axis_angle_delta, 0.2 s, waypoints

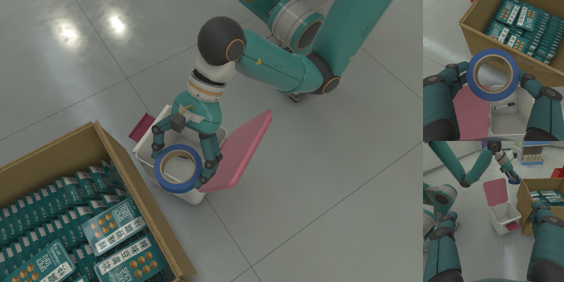R 518 -171 504, -10 95 -31, 99 11 -1, 126, tips 0 -75 146, 12 74 147, -12 74 147. L 622 285 391, 56 26 -79, 42 -91 0, 82, tips 0 49 146, 12 -50 147, -12 -49 147. Camera 684 500 912, -24 -38 -89, -84 55 -1

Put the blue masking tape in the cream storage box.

right position: 0.0 0.0 0.0
left position: -0.8 -3.9 -3.4; rotation: -0.39 0.59 0.71 3.2; gripper: 6.7; thumb: 0.0 -1.5 -0.1; index: 0.0 1.4 0.0; middle: 0.0 1.2 0.0
